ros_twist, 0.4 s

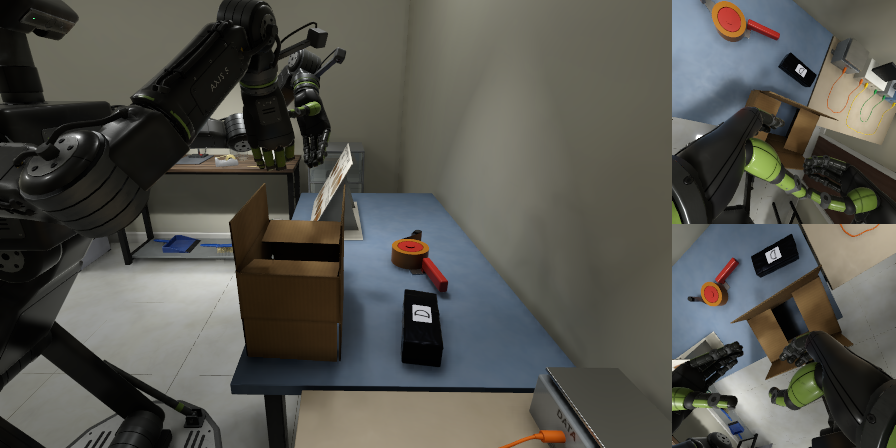R 490 -9 395, -18 87 -46, 31 -39 -87, 48, tips 15 17 124, 21 78 125, 4 82 125, -13 83 122, -27 87 110. L 538 68 393, -29 -89 -34, -51 -15 85, 96, tips 15 12 123, 20 -102 125, 4 -106 125, -12 -107 122, -28 -102 103. Base. Camera 596 -698 498, 1 93 -37, 100 -1 0

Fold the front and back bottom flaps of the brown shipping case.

right_twist: {linear: {x: -0.045, y: -0.005, z: -0.032}, angular: {x: -0.29, y: -0.31, z: 0.40}}
right_gripper: {position: 0.040}
right_thumb: {thumb_x: 0.000, thumb_y: 0.002, thumb_z: 0.000}
right_index: {index_x: 0.000, index_y: -0.007, index_z: 0.000}
right_middle: {middle_x: 0.000, middle_y: -0.007, middle_z: 0.000}
right_ring: {ring_x: 0.000, ring_y: -0.009, ring_z: 0.000}
right_little: {little_x: 0.000, little_y: -0.017, little_z: 0.001}
left_twist: {linear: {x: 0.041, y: -0.031, z: -0.030}, angular: {x: 0.04, y: -0.69, z: -0.75}}
left_gripper: {position: 0.096}
left_thumb: {thumb_x: 0.000, thumb_y: 0.000, thumb_z: 0.000}
left_index: {index_x: 0.000, index_y: 0.000, index_z: 0.000}
left_middle: {middle_x: 0.000, middle_y: 0.000, middle_z: 0.000}
left_ring: {ring_x: 0.000, ring_y: 0.000, ring_z: 0.000}
left_little: {little_x: 0.000, little_y: 0.000, little_z: 0.000}
cmd_vel: {linear: {x: 0.000, y: 0.000}, angular: {z: 0.000}}
